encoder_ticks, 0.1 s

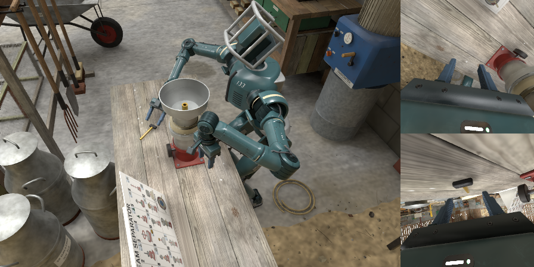R joints 76 55 -102 107 -136 17 36, 534 -126 768, 59 59 -55, -71 70 0, 68. L joints 119 75 -93 110 -74 111 -123, 370 371 990, 1 0 -100, 34 -94 1, 52. Torso joints 261. Base. Camera 564 994 1854, -18 -65 -74, -97 25 1
2917,2673,891,3269,499,2241,2457,68,3407,2905,993,3294,1208,3309,645,52,261,0,0,2048

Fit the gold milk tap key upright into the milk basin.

2871,2661,910,3241,470,2225,2458,59,3407,2905,993,3294,1208,3309,645,52,261,0,0,2048
